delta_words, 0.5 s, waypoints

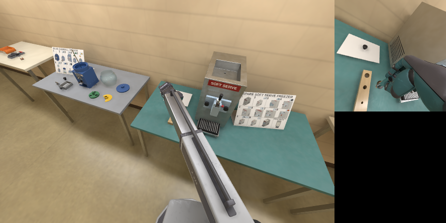R 70 737 756, -1 100 0, 77 0 64, 8, tips 16 36 121, 23 60 122, 6 58 123, -8 28 65, -17 31 56. Base. Head 21 48. Camera 961, 0 75 66, 100 0 0

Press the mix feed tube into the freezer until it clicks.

R right 32 up 118 near 32 cw 3 close 8t500515494i499494499m499490495r500501498l500500500 B500500500
